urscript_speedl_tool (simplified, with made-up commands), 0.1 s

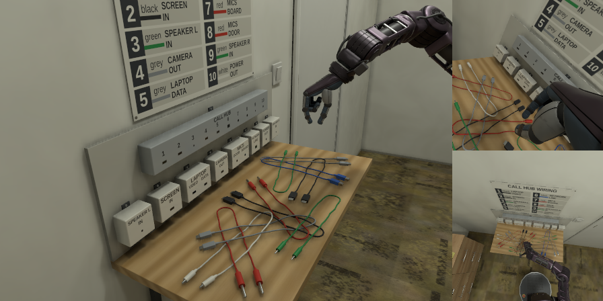R 213 281 825, -5 99 -12, -97 -2 25, 4, tips 13 27 105, 13 52 105, 6 37 63, -8 34 55, -18 33 50. Base. Camera 1422, -2 40 92, 100 5 0

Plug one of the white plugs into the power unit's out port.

speedl(in_tool([0.023, 0.052, 0.281, 0.11, 0.31, -0.27]), a=5)
rq_move(242)
set_thumb([0.000, 0.000, 0.000])
set_index([0.000, 0.000, 0.000])
set_middle([0.000, 0.000, 0.000])
set_ring([0.000, 0.000, 0.000])
set_little([0.000, 0.000, 0.000])
set_base([0.000, 0.000, 0.00])
